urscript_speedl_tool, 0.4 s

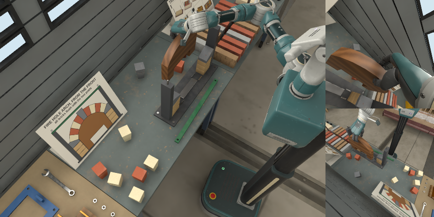R 92 995 995, 16 96 25, -83 0 55, 34, tips 17 22 124, 24 72 126, 6 71 126, -10 42 56, -22 41 51. Base. Camera 1369, 0 86 51, 100 -1 0

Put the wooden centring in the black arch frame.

speedl(in_tool([0.013, -0.164, -0.020, 0.00, 0.00, 0.00]), a=5)
rq_move(203)
set_thumb([0.000, 0.000, 0.000])
set_index([0.000, 0.000, 0.000])
set_middle([0.000, 0.000, 0.000])
set_ring([0.000, 0.000, 0.000])
set_little([0.000, 0.000, 0.000])
set_base([0.000, 0.000, 0.000])
